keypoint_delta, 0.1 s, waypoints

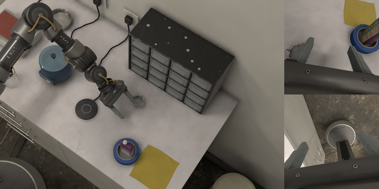R -297 1367 130, 0 100 0, -57 0 -82, 110. L -8 1566 642, 62 64 -45, -59 0 -81, 76. Camera 1661, 3 91 41, 100 -3 0

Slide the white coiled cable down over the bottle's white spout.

R500500500 L520530541495501495504499503
